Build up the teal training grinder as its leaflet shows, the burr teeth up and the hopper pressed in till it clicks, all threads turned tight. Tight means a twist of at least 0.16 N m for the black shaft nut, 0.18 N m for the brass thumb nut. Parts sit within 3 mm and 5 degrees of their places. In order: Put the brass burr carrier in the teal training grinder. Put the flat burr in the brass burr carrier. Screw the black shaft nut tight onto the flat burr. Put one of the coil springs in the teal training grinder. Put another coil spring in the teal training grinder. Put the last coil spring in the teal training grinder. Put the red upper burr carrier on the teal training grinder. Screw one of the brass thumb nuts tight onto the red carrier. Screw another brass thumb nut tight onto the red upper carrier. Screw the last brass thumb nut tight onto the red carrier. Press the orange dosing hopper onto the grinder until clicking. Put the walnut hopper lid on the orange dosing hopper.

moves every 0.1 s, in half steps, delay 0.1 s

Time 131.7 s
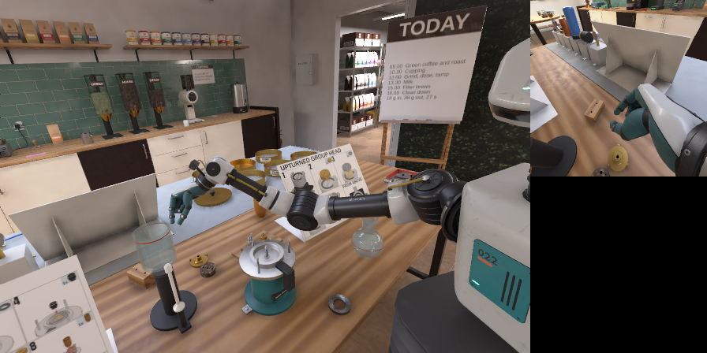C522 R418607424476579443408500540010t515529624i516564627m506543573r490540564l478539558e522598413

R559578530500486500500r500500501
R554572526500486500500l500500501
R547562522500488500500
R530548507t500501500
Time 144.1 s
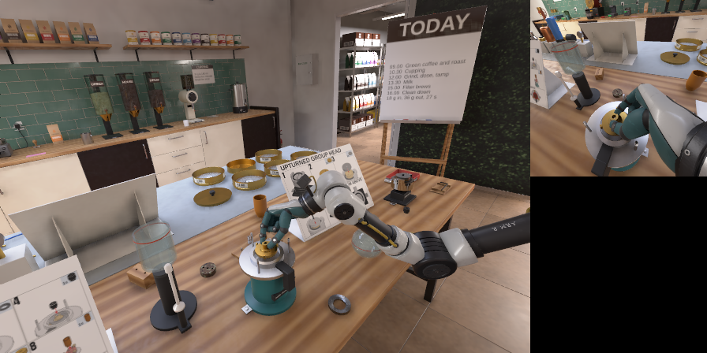C522 R491603385452576456431497572005t515532624i516559625m506545563r490543556l478542551e597616378

R505502498
R504500499
R502502501
R502502501
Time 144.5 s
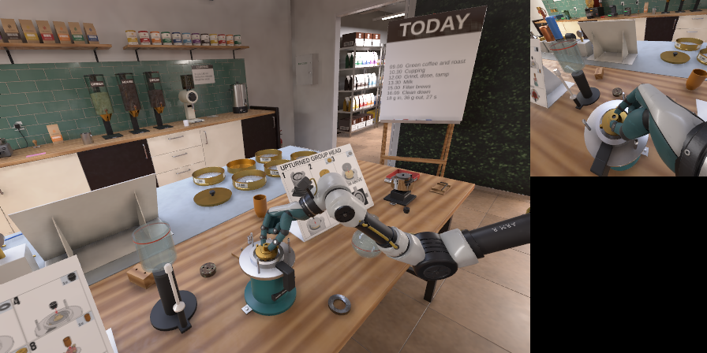C522 R492604385452576456431497572005t515532624i516559625m506545563r490543556l478542551e597617379

R501502498
R501502496
R503502497
R505502498
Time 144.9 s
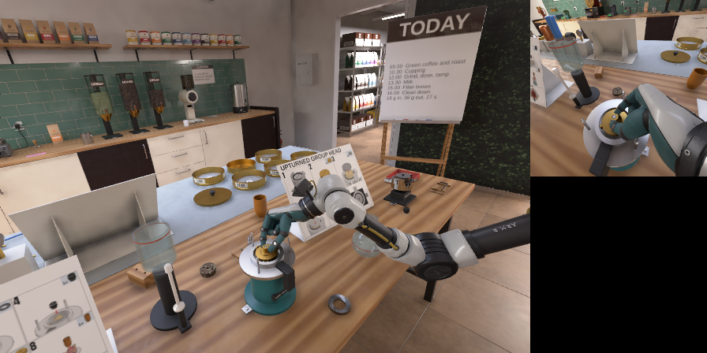C522 R491606385452576456431497572005t515532624i516559625m506545563r490543556l478542551e598618379

R505502498
R504502499
R503502499
R500500500
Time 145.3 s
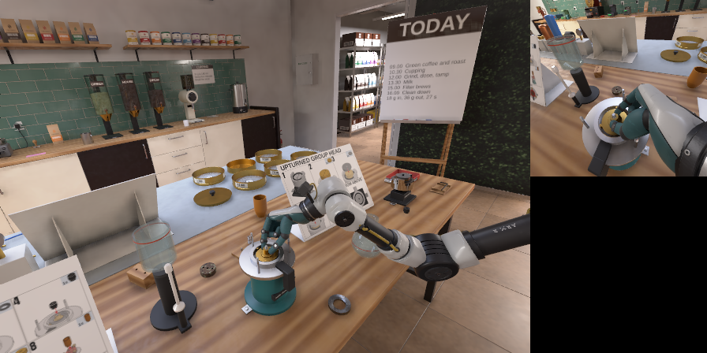C522 R492607385452576456431497572005t515532624i516559625m506545563r490543556l478542551e599619379

R501500498
R501500498
hold
Rt500511496i502487495
hold
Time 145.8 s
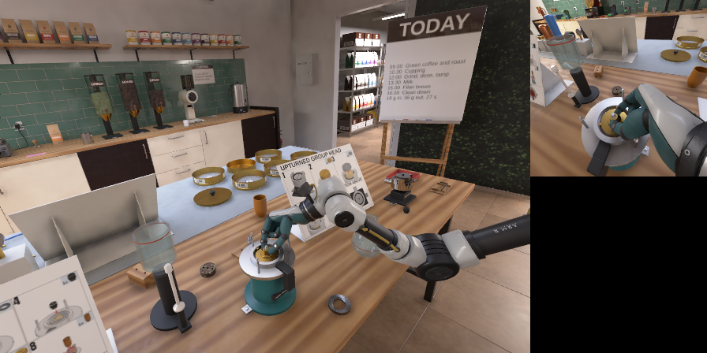C522 R492608385451575456431497572004t516533624i516558625m506545563r490543556l478542551e599619379

R503496499
hold
Rt500513496
hold
R503494499
hold
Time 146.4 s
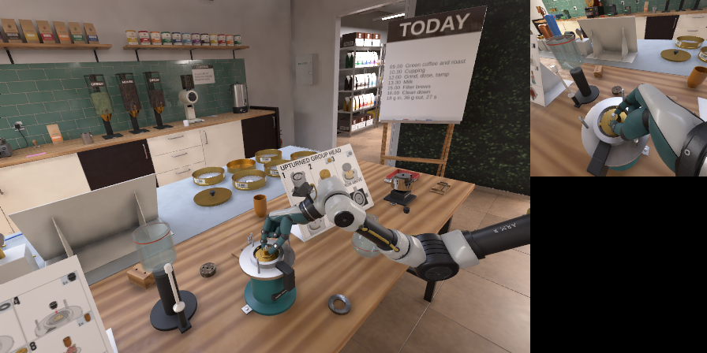C522 R492608385452576456431498572004t515532623i516558625m506545563r490543556l478542551e599619379

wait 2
Rt501512497i502488496
R503498499t501506499i501494499
R501500496t500499500i500501500
R501502496t500498500i500502500
Rt500496499i500504499
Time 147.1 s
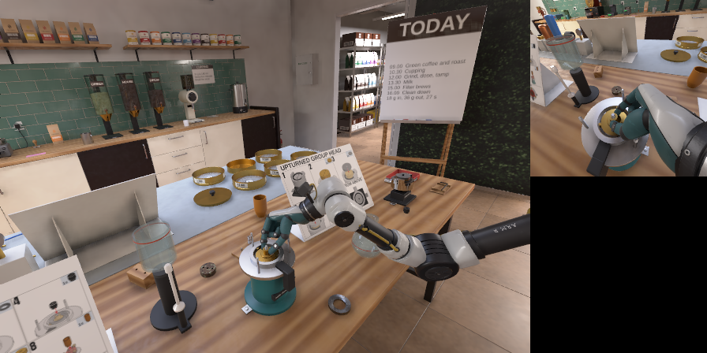C522 R492608385451575456431497572006t515531624i516559626m506545563r490543556l478542551e599619379

Rt500488500i499514500m500500502r500499502l500499502
Rt500472500i499527500m500500504r500499504
Rt500473500i499525500m500499504r500497505l501498505
Rt500482500i500517500m500499508r500499506l500499503
